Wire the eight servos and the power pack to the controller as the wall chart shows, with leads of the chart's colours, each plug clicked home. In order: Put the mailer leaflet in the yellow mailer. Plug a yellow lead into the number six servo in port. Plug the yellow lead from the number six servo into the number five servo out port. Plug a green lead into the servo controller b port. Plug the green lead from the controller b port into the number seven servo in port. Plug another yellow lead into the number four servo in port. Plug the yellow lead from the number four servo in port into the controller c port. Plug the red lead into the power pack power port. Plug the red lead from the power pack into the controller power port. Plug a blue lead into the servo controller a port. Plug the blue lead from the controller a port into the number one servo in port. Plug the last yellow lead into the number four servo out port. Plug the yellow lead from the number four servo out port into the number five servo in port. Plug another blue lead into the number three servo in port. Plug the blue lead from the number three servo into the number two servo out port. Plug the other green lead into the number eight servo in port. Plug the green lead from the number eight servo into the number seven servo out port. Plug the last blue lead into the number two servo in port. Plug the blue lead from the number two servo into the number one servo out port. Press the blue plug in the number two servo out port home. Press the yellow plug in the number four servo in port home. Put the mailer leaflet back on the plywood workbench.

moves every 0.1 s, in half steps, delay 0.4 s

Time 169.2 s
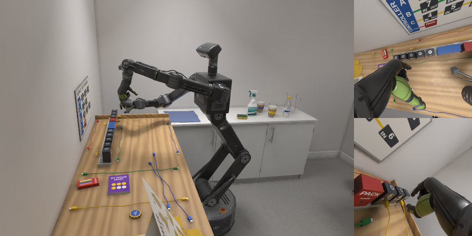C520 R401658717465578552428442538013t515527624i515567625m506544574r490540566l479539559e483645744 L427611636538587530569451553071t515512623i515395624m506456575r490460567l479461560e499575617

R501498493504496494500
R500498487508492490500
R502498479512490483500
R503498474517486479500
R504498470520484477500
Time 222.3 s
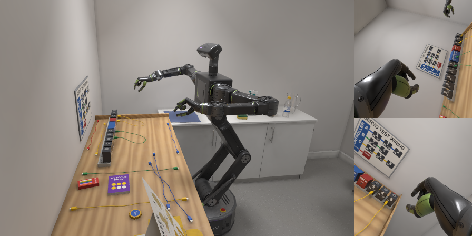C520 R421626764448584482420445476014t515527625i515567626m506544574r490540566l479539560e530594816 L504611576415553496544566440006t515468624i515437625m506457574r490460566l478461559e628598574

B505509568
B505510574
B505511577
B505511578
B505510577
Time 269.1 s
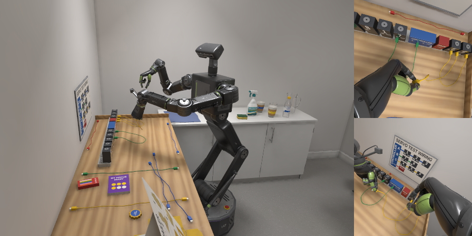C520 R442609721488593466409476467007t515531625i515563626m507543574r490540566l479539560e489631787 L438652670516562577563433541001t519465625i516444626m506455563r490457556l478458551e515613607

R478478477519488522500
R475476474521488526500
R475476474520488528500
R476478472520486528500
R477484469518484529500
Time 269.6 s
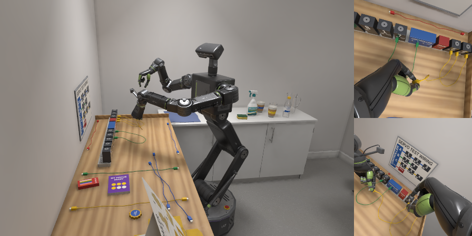C520 R439607719482595473412472461013t515527625i515566626m507544574r490540566l479539560e488624789 L438652670516562577563433541001t518465625i516444626m506455563r490457556l478458551e515613607

R480492467517482527500
R483500464516480526500
R484502461516478526500
R486504460514478526500
R488506459513476527500
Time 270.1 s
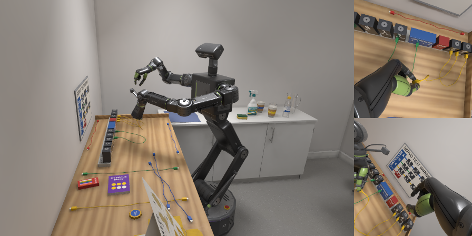C520 R430602711459591488428460443013t515527625i515567626m507544574r490540566l479539560e488603794 L438652670516562577563433541001t518465625i516444626m506455563r490457556l478458551e515613607

R490508459512476525500
R491510462511476524500
R497512464513474523500
R502514466513472523500
R505514467512472521500
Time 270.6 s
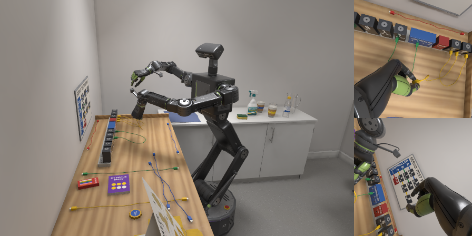C520 R425603702441580491452456424013t515527625i515567626m507544574r490540566l479539560e492583795 L439652670516562577563433541001t518465625i516444626m506455563r490457556l478458551e515613607

R505514469512472521500
R506514471512470521500
R507516472510470522500
R507516477510472522500
R509518481510472522500
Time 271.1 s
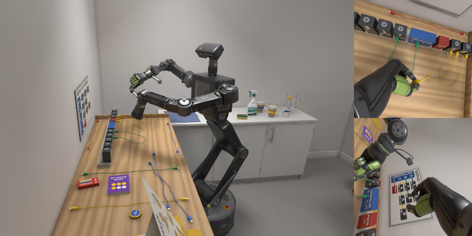C520 R423607693428568485480459411013t515527625i515567626m507544574r490540566l479539560e489579792 L438652670516562577563433541001t518465625i516444626m506455563r490457556l478458551e515613607

R509518487511470519500
R511518490513470518500
R511514490511470519500
R510516489509470520500
R510518493509470520500
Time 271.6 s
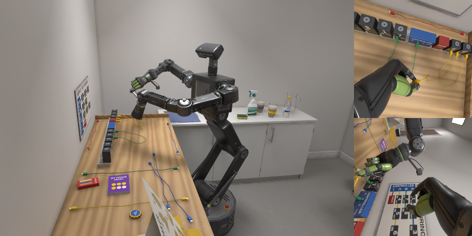C520 R424611686421554471512468406013t515527625i515567626m507544574r490540566l479539560e488580791 L438652670516562577563433541001t518465625i516444626m506455563r490457556l478458551e515613607

R511518495509470520500
R513516499511470519500
R514514502512472516500
R511508504507482510500
hold
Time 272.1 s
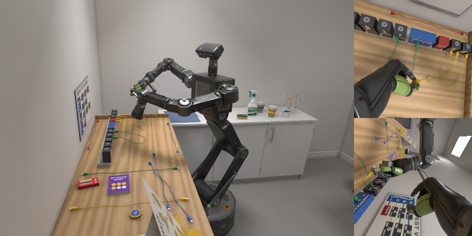C520 R426616683422543455542483411013t515527625i515567626m507544574r490540566l479539560e487576789 L438652670516562577563433541001t518465625i516444626m506455563r490457556l478458551e515613607

hold
hold
hold
R504496498
R505496497
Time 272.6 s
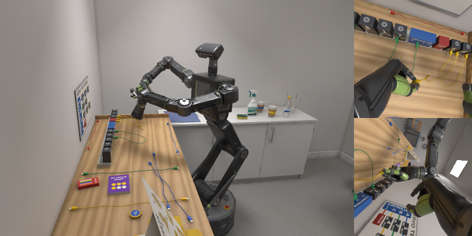C520 R428619683426539445558493419013t515527625i515567626m507544574r490540566l479539560e487574788 L438652670516562577563433541001t518465625i516444626m506455563r490457556l478458551e515613607

hold
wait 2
R509504505506488508500
R515510508512476516500
R516512510512470521500
R518514509511470519500
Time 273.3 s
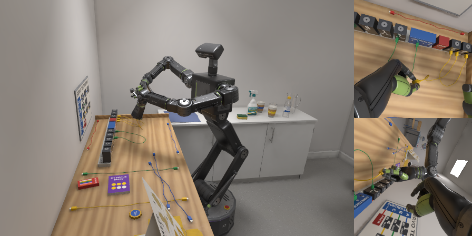C520 R428619683426539445558493418013t515527625i515567626m507544574r490540566l479539560e487574788 L438652670516562577563433541001t518465625i516444626m506455563r490457556l478458551e515613607

R517514512513470518500
R517512514513468518500
R517510517513468518500
R517510518514468516500
R516510521517470517500
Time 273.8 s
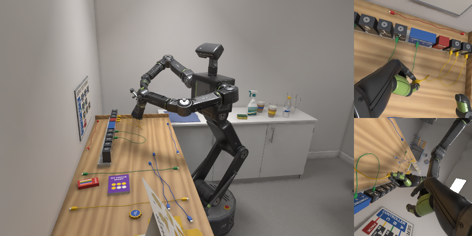C520 R432623685436534431576512436013t515527625i515567626m507544574r490540566l479539560e487570786 L438652670516562577563433541001t518465625i516444626m506455563r490457556l478458551e515613607

R517510523515470517500
R517508523513470518500
R517508523513470518500
R517510517513470518500
R516514510511470519500 Lt499488496i503514494
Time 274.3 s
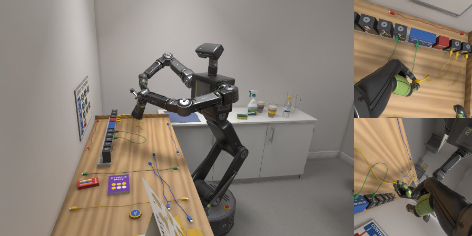C520 R436626690450534420586531460013t515527625i515567626m507544574r490540566l479539560e486567784 L438652670516562577563433541001t518465625i516444626m506455563r490457556l478458551e515613607

R512518503511470519500
R511522495511468519500
R508524490513468518500
R505524487512468516500
R501524484512468516500e467488453 Lt501486496i501512496
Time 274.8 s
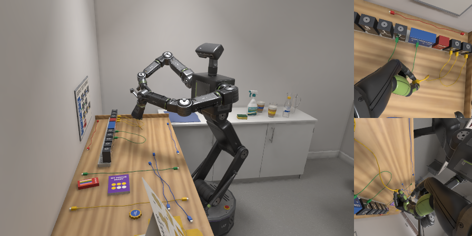C520 R440630694470536412586551492013t515527625i515567626m507544574r490540566l479539560e485564781 L438652670516562577563433541001t517466625i517445625m506455563r490457556l478458551e515613607

R498526481512468516500e467488447
R497528475512470516500
R495530471511472515500
R493530466510478511500
R495530460508484507500 Lt502488496i502514495
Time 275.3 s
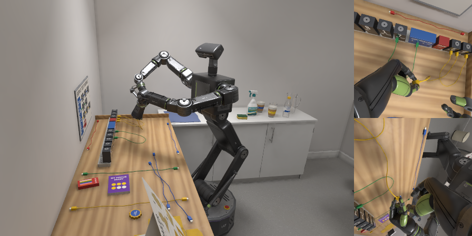C520 R441638691490543410574563522013t515527625i515567626m507544574r490540566l479539560e477562770 L438652670516562577563433541001t516466625i517444626m506455563r490457556l478458551e515613607

R497522466504492505500
R500514476
R503506488
R505500496500500500500
hold
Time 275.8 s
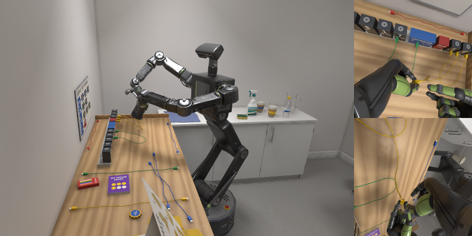C520 R439647682502550413563567540013t515527625i515567626m507544574r490540566l479539560e469562756 L438652670516562577563433541001t517466625i516444626m506455563r490457556l478458551e515613607

R502496499
hold
hold
hold
R502498499498500501500
R501500497496500502500
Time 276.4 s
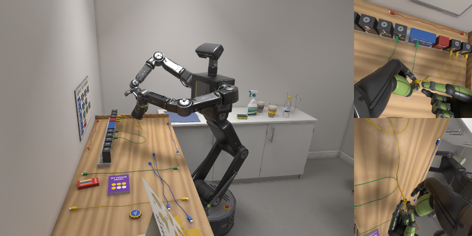C520 R439648680502550413563567540013t515527625i515567626m507544574r490540566l479539560e468563755 L438652670516562577563434541001t517466625i516444626m506455563r490457556l478458551e515613607

R500502496496500500500
R500504491496500500500
R500508487
R500508485
R500508485
R499506489
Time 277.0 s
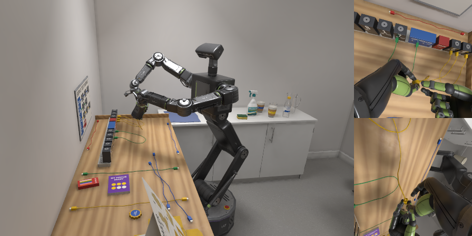C520 R439648679502547412563568538013t515527625i515567626m507544574r490540566l479539560e467564755 L438652670516562577563433541001t517466625i516444626m506455563r490457556l478458551e515613607

R501504493498502501500 Lt502487496i502513495
R502500495
R503498497500500500500
R502498499
hold
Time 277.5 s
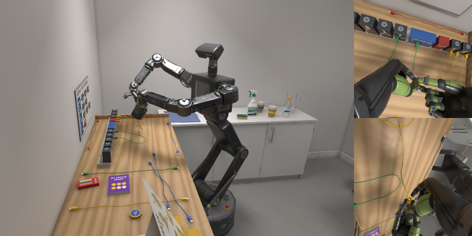C520 R438651676502547412563568538013t515527625i515567626m507544574r490540566l479539560e465566752 L438652670516562577563433541001t517466625i516444626m506455563r490457556l478458551e515613607

Rt500508500i500494500
hold
Ri500494500
Rt500506500i500494500
Rt500501500i501494500
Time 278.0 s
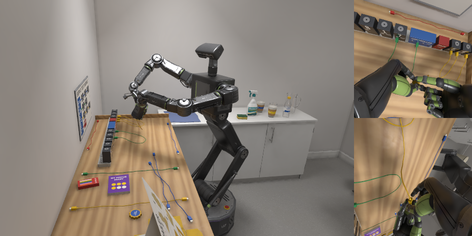C520 R438651676502546411563568537011t515528625i515566626m507544574r490540566l479539560e465566752 L438652670516562577563433541001t518466625i516445626m506455563r490457556l478458551e515613607

Rt501510497i502490497r500500499l500500499
Rt502520492i503482492m500500497r500500497l500500497
Rt503528488i504476488l501500497
Rm500500497r500500497
Ri504475489m500500497r500500497l501501497
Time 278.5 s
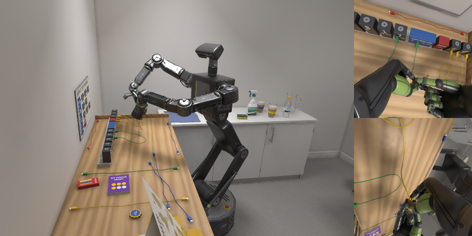C520 R438651676502546411563568537003t515534625i516559626m507544574r490540566l479539560e465566752 L438652670516562577563433541001t518466625i516445626m506455563r490457556l478458551e515613607

Rm500500497
Rm500500497r500500497
Rt504526489m500500497r500500497l500500498
Lt501490497i502509496
Ri503474488m500500497r500501497l500500498 Lt500497499i500503499
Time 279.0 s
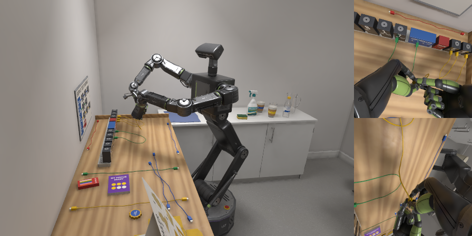C520 R438651676502546411563568537000t515536624i518559626m507544570r490540562l479539556e465566752 L438652670516562577563434541001t518466625i516445626m506455563r490457556l478458551e515613607

Lt500501500i500499500
Lt500503500i499497500
Ri505475489m500501498r499501499l500501499 Lt500505500i499495500
hold
Lt499501500i499496500m500500502r500501502l500501501
Rr500501499l500501499 Lt499498500i500498500m500503504r500500504l501502505
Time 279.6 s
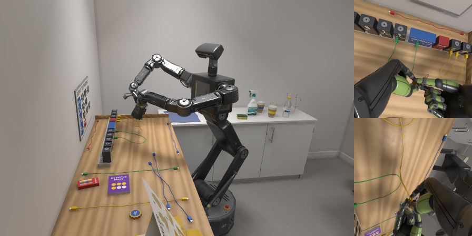C520 R438651676502546411563568537000t515536624i516559625m507544565r490541557l479540552e465566752 L438652670516562577563434541004t518468625i516443626m506455563r490457556l478458551e515613607

Lt498498500m500501507r500501505l500501503
L504494494m500500504r500503505l501502506
L505492487m500500503r500503504e501490493
L507484472m500500502r500502503e502478481
L511476457t499499500r500500502l500500502e509472467
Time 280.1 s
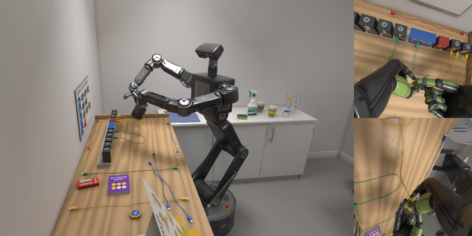C520 R438651676502546411563568537001t515536624i516559626m507545563r490542557l478541552e465566752 L438652670516562577563433541009t517471625i515438625m507456564r490458558l478459552e515613607

L513468437m500500502r500500502e517476457
L514460421m500500502e522478452
L518454410500502500500m500500502r500500501
L522454406498504501500m500500502
L531458406495506503500m500500502
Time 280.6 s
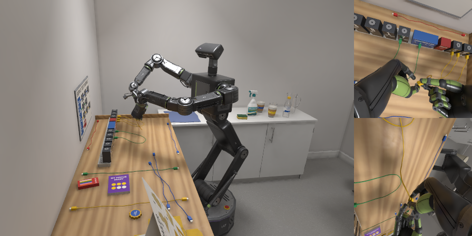C520 R438651676502546411563568537001t515536624i516559626m507545563r490542556l478542551e465566752 L439649664516562577563434541007t516470625i516437626m507457570r490460564l479461558e516610602

L544462409493508503500
L554468411491510504500m499499501
L562470414487512506500
Re497502495 L564472415486514504500e554480446
L566472414486514504500e560480448
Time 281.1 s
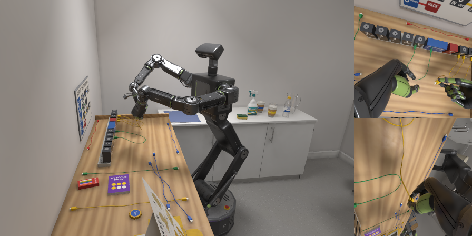C520 R438651676502546411563568537001t515536624i516559626m507545563r490542556l478542551e465566752 L445638639517564575565436541007t515469625i516438626m507457573r490460565l478461559e526604584

L567474416485514505500e560484453
L570474419485514505500e561488456
L573472424485512505500e565488459
L576470427485512505500e573484462
L579472428485512505500
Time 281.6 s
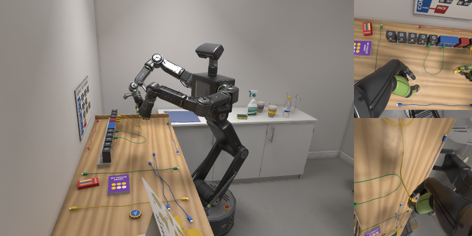C520 R438651676502546411563568537001t515536624i516559626m507545563r490542556l478542551e465566752 L462631615522573564572444540007t515469625i516437626m506456574r490460565l478461559e542600569

L582474429485510505500
L583468431485510505500
L582472434485510505500e583478479
L583472437483510506500
L587470440482508504500
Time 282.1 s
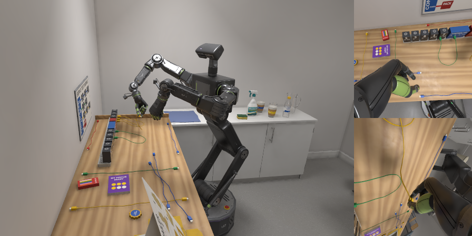C520 R438651676502546411563568537001t515536624i516559626m507545563r490542556l478542551e465567752 L479625596524582552578452540007t515469625i516437626m506456574r490460565l478461559e558597561

L591470445482508504500
L594470450482506504500
L594470452480506505500
L593472453480506505500
L584474459482506504500
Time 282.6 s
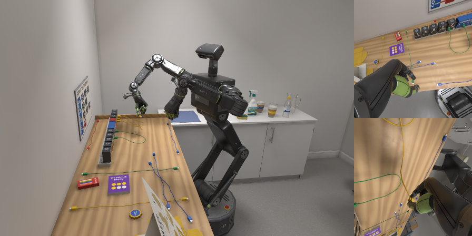C520 R438651675502546411563568537001t515536624i516559626m507545563r490542556l478542551e465567752 L504617577523591535584464539007t515469625i516438626m506456574r490460565l478461559e586593555

L574478466486504502500
L553482476489504501500
L531488486493502499500
L513494494
hold
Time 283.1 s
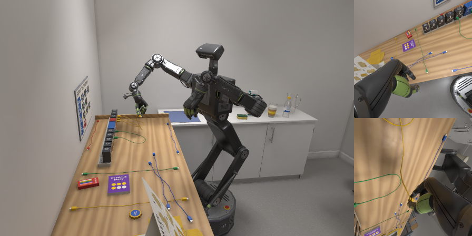C520 R438651675502546411563568537001t515536624i516559626m507545563r490542556l478542551e465567752 L526611564520596519588474540007t515469625i516438626m506456574r490460565l478461559e605594556

L501498502500500500500
L502498504
hold
R504492505499502498500
R505486506497506495500
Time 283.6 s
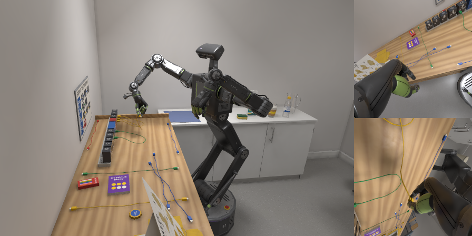C520 R438651675502546411563568537001t515536624i516559626m507545563r490542556l478542551e465567752 L534609560520597513588477540007t515469625i516438626m506456574r490460565l478461559e611594558

R510476511498512490500
R512468516496518486500
R516458519492524484500
R518454520491528480500
R519454522489528481500
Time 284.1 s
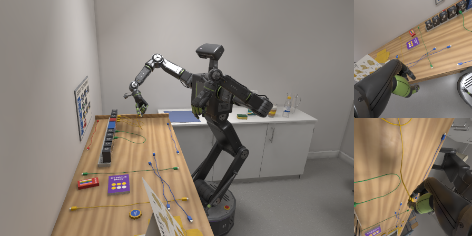C520 R438650676501546411565568535001t515536624i516559626m507545563r490542556l478542551e466566753 L534609560520597513588477540007t515469625i516438626m506456574r490460565l478461559e611594558

R519458522487528482500
R516468521485528483500
R514478520485528483500
R509488520485528483500
R508496518483528483500
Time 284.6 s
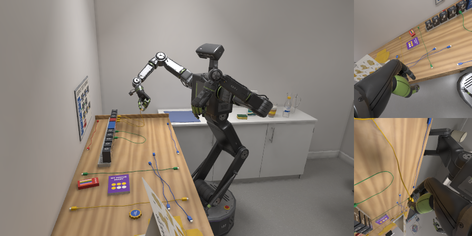C520 R442639680488540409580558515001t515536624i516559626m507545563r490542556l478542551e472564765 L534609560520597513588477540007t515469625i516438626m506456574r490460565l478461559e611594558

R508500516483528483500
R508502516484530485500
R505504515484530485500e529536544
R505506511483528483500
R502506510483528483500
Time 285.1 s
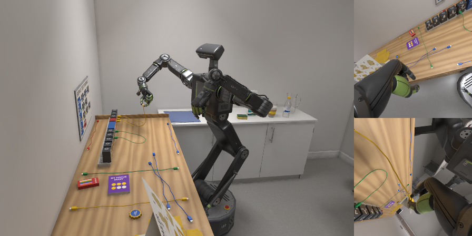C520 R444634685470531410589544486000t515536624i516559626m507545563r490542556l478542551e480570780 L534609560520597513588477540007t515469625i516438626m506456574r490460565l478461559e611594558

R502508508483528483500
R500510504484528481500
R497516503484526481500
R496520500484526481500
R493524499484526479500
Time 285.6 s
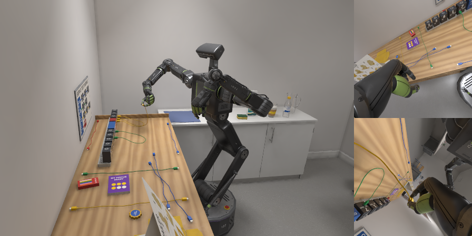C520 R444636689449524417585524454000t515536624i516559626m507545563r490542556l478542551e489583793 L534609560520597513588477540007t515469625i516438626m506456574r490460565l478461559e611594558

R489530496485526478500
R488536492488526479500
R485548487491526480500
R483560483496528482500
R479570479502528481500
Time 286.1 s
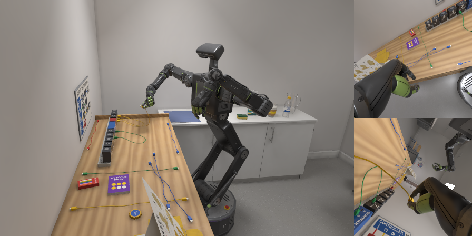C520 R442640689436523427575502434000t515536624i516559626m507545563r490542556l478542551e491591795 L534609560520597513588477540007t515469625i516438626m506456574r490460565l478461559e611594558

R473572475508528479500
R462560476510526480500
R454544477514526483500
R442526480519524484500
R435516484523522483500e456514457
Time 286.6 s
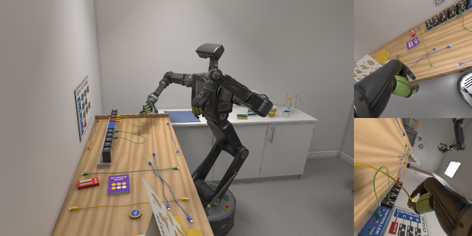C520 R436657685424534445553485417000t515536624i516559626m507545563r490542556l478542551e490615793 L534609560520597513588477540007t515469625i516438626m506456574r490460565l478461559e611594558

R428510487525518482500e449500451
R430514486524514480500
R436520490518508483500t505525489i505474488r500501500
R450528492512504488500
R468526497506502493500
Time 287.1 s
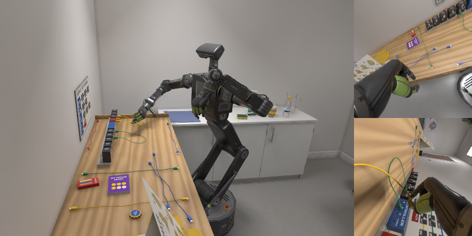C520 R421668680422555470531492405001t515536624i516559626m507545563r490542556l478542551e480624782 L534609560520597513588477540007t515469625i516437626m506456574r490460565l478461559e611594558

R484520499
R494510501
hold
hold
Rt502525490
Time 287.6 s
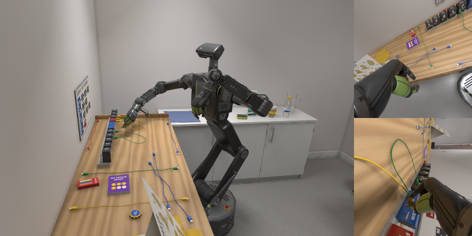C520 R407675678428567482525501403000t516536624i516559626m507545563r490543556l478542551e473625773 L534609560520597513588477540007t515469625i516437626m506456574r490460565l478461559e611594558

hold
hold
hold
hold
hold
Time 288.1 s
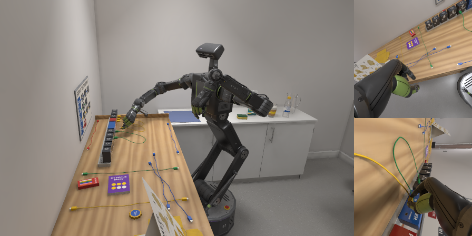C520 R407676678428567482525501403001t516536624i516559626m507545563r490543556l478542551e473626772 L534609560520597513588477540007t515469625i516438626m506456574r490460565l478461559e611594558

hold
R501498502
R500498504
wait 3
R498500501502500499500
R496502500501500497500
R492506497500500496500
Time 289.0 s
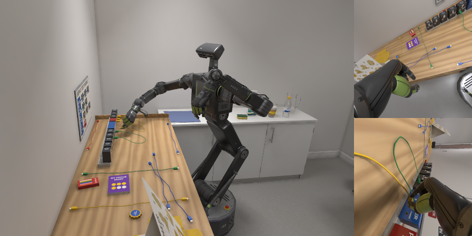C520 R407676678428567482525501403001t516536624i516559626m507545563r490543556l478542551e473625773 L534609560520597513588477540007t515469625i516438626m506456574r490460565l478461559e611594558

R488508497502500495500
R486508498
R486504498501500497500
R486500498
R488498499
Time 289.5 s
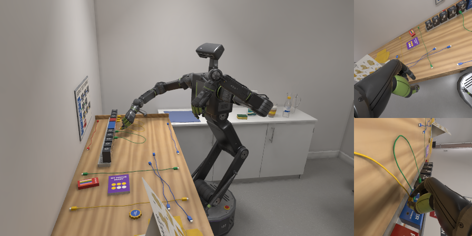C520 R405678678430569483525501403001t516536624i516559626m507545563r490543556l478542551e471626770 L534609560520597513588477540007t515469625i516438626m506456574r490460565l478461559e611594558

R494498501
R496498502
R498498501500500500500
hold
hold
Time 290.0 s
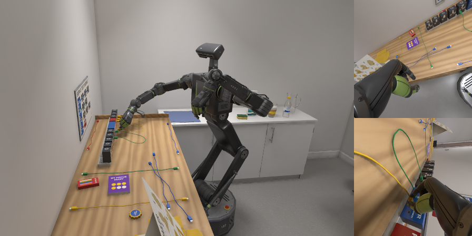C520 R401679677431570483525501403001t516536624i516559626m507545563r490543556l478542551e470627768 L534609560520597513588477540007t515469625i516437626m506456574r490460565l478461559e611594558

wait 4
R503498501
R504498500
R505498497
hold
R501496497
hold
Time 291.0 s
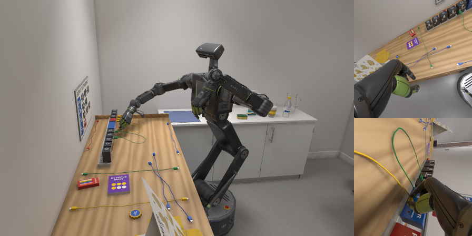C520 R401679677431570483525501403001t516536624i516559626m507545563r490543556l478542551e470627768 L534609560520597513588477540007t515469625i516438626m506456574r490460565l478461559e611594558

hold
hold
R501498502
hold
hold
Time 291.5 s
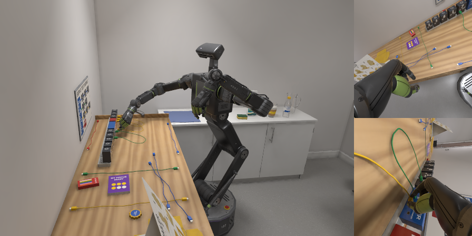C520 R401679676431570483525501403001t516536624i516559626m507545563r490543556l478542551e470627767 L534609560520597513588477540007t515469625i516437626m506456574r490460565l478461559e611594558

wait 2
R498498501
R496500500
R495498498
R493498499
R491498500
R490498502
R488498503500500500500
R484500503t501525490i505473488
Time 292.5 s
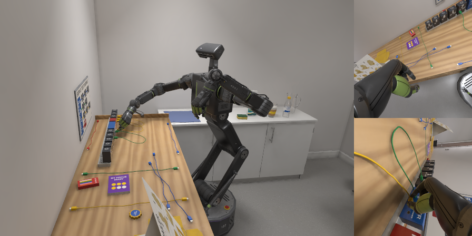C520 R400679676431570483525501403001t516536624i516559626m507545563r490543556l478542551e469627766 L534609560520597513588477540007t515469625i516438626m506456574r490460565l478461559e611594558

R482500504
R482498504
hold
hold
R485498505
